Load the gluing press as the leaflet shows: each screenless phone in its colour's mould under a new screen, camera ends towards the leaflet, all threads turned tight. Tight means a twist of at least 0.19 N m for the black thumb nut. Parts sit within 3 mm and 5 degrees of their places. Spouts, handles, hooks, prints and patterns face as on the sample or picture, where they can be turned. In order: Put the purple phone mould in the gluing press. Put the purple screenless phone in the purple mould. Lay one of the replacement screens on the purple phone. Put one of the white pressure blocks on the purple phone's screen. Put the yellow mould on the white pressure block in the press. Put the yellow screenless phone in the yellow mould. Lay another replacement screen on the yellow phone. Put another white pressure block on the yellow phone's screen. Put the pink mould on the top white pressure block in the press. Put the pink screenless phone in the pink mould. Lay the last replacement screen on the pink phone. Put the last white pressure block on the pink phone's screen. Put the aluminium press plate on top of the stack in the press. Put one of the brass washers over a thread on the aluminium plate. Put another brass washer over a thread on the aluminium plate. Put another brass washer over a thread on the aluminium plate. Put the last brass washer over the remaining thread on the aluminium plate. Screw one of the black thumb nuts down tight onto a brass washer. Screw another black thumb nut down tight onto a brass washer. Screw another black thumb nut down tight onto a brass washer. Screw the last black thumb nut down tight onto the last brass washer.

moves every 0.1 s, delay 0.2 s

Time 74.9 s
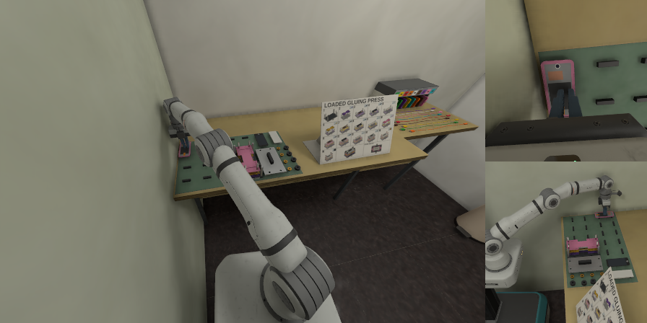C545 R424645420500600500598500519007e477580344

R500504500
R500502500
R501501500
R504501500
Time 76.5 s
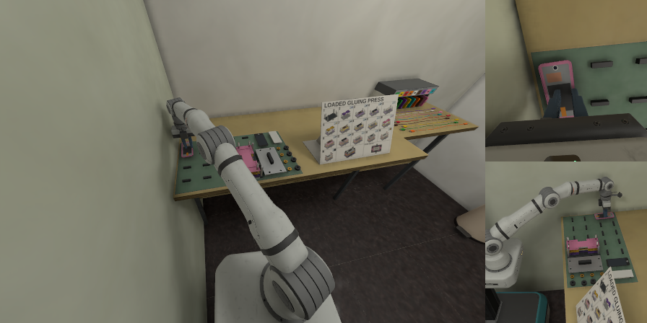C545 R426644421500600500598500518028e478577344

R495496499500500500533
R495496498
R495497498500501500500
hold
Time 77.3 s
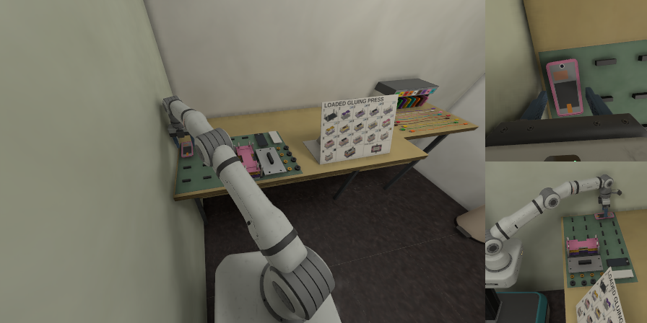C545 R424642420500600500599500517070e477579344

R502513499
R501509500
R500505500
hold
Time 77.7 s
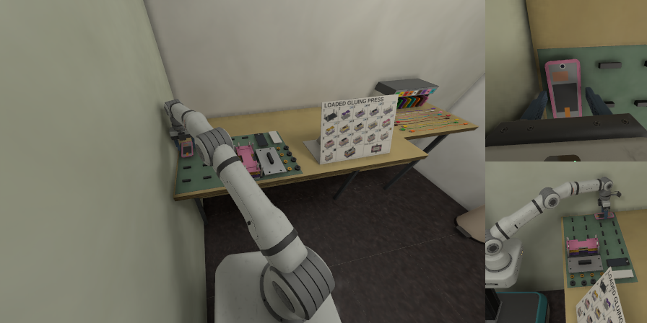C545 R424647420500600500597500523070e477578344

hold
hold
R500500500500500500482
hold
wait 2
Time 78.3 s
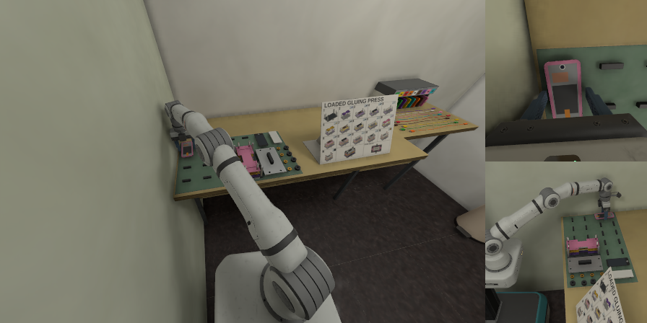C545 R424647420500600500597500523067e477579344

hold
hold
R501494499
R501485499
R507473497
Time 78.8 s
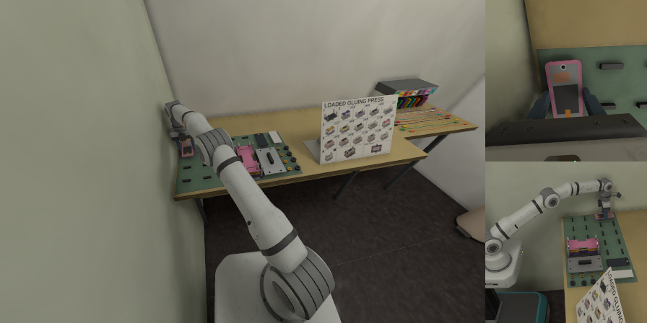C545 R424647420500600500597500523058e477578344

R515462494
R528458491
R539462487
R548472484500501500500
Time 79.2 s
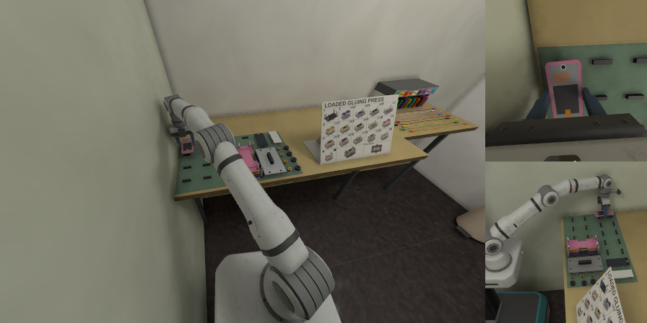C545 R428636418500600500597500524058e482567340

R552480482
R554487481500501500500
R555492481
R555495481499501499500
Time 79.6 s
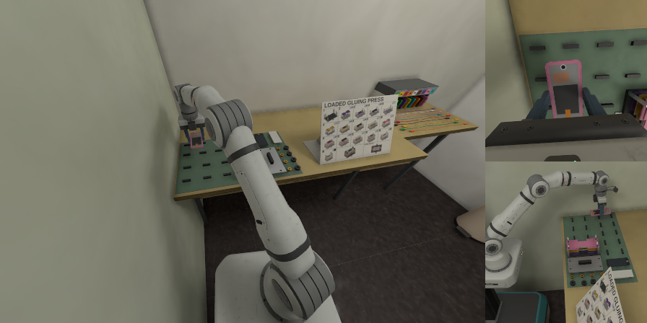C545 R447625412500600501597500523058e495546331

R555497482499502499500
R555499482
R556500481500501500500
R556500481500501500500
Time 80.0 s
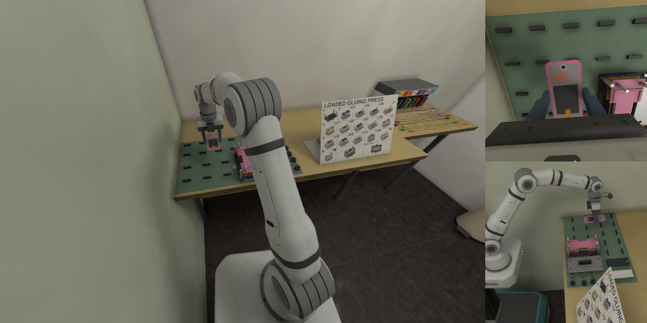C545 R469624404500600500598500521058e507534322

R555499481
R551499483500501499500
R545500485500501499500
R535505488
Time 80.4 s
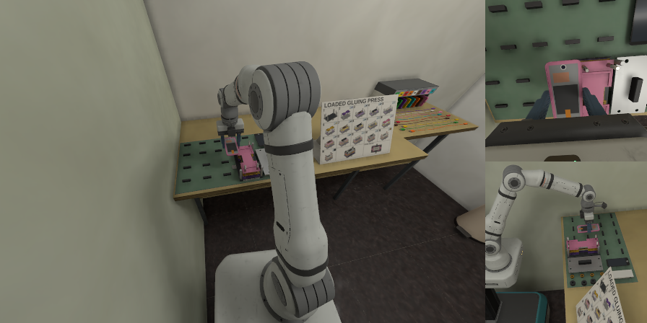C545 R492624396499600500598501520058e518526313

R524512492
R514519495
R506523498
R501519499
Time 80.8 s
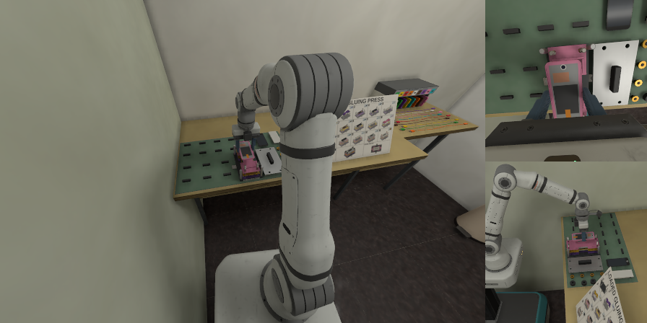C545 R505628391500600500598500519058e522524311

R499509500
hold
R500499500
hold
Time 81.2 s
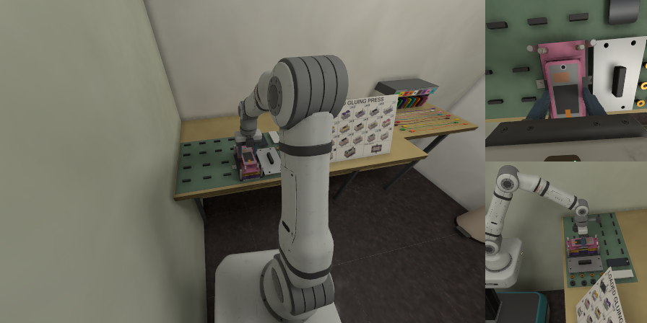C545 R505633391500600500598500519058e522526313

R500500500
R500504500
R500507500
R500508500
R500506500
